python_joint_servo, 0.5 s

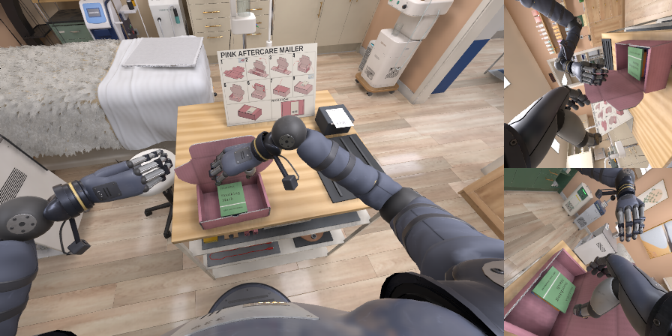R joints 39 29 -48 116 67 -71 -39, 440 -2 1040, 24 13 -96, -12 99 11, 74, tips 15 3 125, 21 92 126, 4 91 125, -12 91 122, -28 97 106. L joints -12 39 11 135 86 -52 -103, 446 195 1124, 88 -24 -41, 20 97 -14, 65, tips 15 -9 125, 21 -87 126, 4 -92 125, -13 -91 121, -28 -92 108. Torso joints 821. Base. Head -8 54. Camera 123 -9 1523, 58 -8 -81, -14 -99 0
right.servo_j([0.684, 0.514, -0.837, 2.016, 1.171, -1.247, -0.688])
right.gripper.move(0.074)
right.move_thumb(0.015, 0.003, 0.125)
right.move_index(0.021, 0.092, 0.126)
right.move_middle(0.004, 0.091, 0.125)
right.move_ring(-0.012, 0.091, 0.122)
right.move_little(-0.028, 0.097, 0.106)
left.servo_j([-0.202, 0.687, 0.186, 2.348, 1.497, -0.901, -1.797])
left.gripper.move(0.065)
left.move_thumb(0.015, -0.009, 0.125)
left.move_index(0.021, -0.087, 0.126)
left.move_middle(0.004, -0.092, 0.125)
left.move_ring(-0.013, -0.091, 0.121)
left.move_little(-0.028, -0.092, 0.108)
torso.move(0.821)
base.move(0.000, 0.000, 0.000)
head.move(-0.141, 0.944)

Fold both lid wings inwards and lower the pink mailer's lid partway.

right.servo_j([0.341, 0.733, -0.637, 2.004, 1.549, -0.828, -1.513])
right.gripper.move(0.070)
right.move_thumb(0.015, 0.004, 0.124)
right.move_index(0.021, 0.089, 0.125)
right.move_middle(0.004, 0.090, 0.125)
right.move_ring(-0.012, 0.090, 0.122)
right.move_little(-0.028, 0.092, 0.108)
left.servo_j([-0.267, 0.582, 0.087, 2.302, 1.456, -0.800, -2.042])
left.gripper.move(0.070)
left.move_thumb(0.015, -0.005, 0.124)
left.move_index(0.021, -0.090, 0.126)
left.move_middle(0.004, -0.090, 0.125)
left.move_ring(-0.013, -0.090, 0.121)
left.move_little(-0.028, -0.091, 0.108)
